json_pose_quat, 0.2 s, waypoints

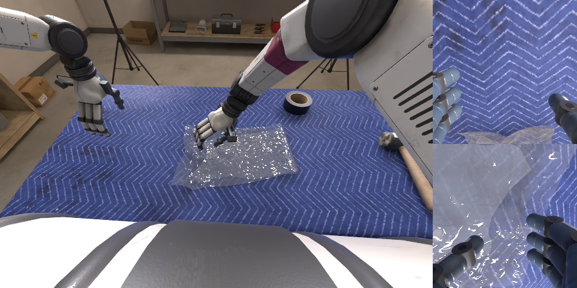R 553 57 72, -13 45 -88, -32 82 47, 49, tips 0 -34 145, 23 33 147, 0 33 147, -23 33 147. L 550 361 176, 0 0 -100, 99 -14 -1, 100, tips 0 60 145, 23 -58 146, 0 -58 146, -23 -58 146. Camera 152 5 579, 61 4 -79, 6 -100 0
{"right": {"position": [0.553, 0.057, 0.072], "rotation": [0.025, 0.176, -0.954, -0.241], "gripper": 0.049, "thumb": [0.000, -0.034, 0.145], "index": [0.023, 0.033, 0.147], "middle": [0.000, 0.033, 0.147], "ring": [-0.023, 0.033, 0.147]}, "left": {"position": [0.550, 0.361, 0.176], "rotation": [0.003, -0.756, -0.654, 0.001], "gripper": 0.100, "thumb": [0.000, 0.060, 0.145], "index": [0.023, -0.058, 0.146], "middle": [0.000, -0.058, 0.146], "ring": [-0.023, -0.058, 0.146]}}

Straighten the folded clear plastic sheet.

{"right": {"position": [0.554, 0.053, 0.096], "rotation": [0.018, 0.169, -0.957, -0.235], "gripper": 0.097, "thumb": [0.000, -0.061, 0.145], "index": [0.023, 0.060, 0.147], "middle": [0.000, 0.060, 0.147], "ring": [-0.023, 0.058, 0.146]}, "left": {"index": [0.023, -0.058, 0.147], "middle": [0.000, -0.058, 0.147], "ring": [-0.023, -0.058, 0.147]}}
